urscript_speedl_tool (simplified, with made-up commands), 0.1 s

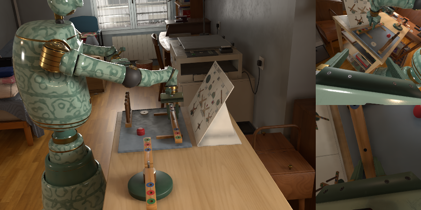R 36 671 1480, 2 95 -31, -100 0 -5, 29. L -209 540 1828, 51 47 -72, -78 -11 -62, 110. Base. Camera 1486, -2 38 93, 100 6 0

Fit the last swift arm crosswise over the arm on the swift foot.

right: speedl(in_tool([0.011, 0.004, -0.020, 0.00, 0.00, 0.00]), a=5)
right: rq_move(210)
left: speedl(in_tool([0.000, 0.000, 0.000, 0.00, 0.00, 0.00]), a=5)
left: rq_move(0)
set_base([0.000, 0.000, 0.00])
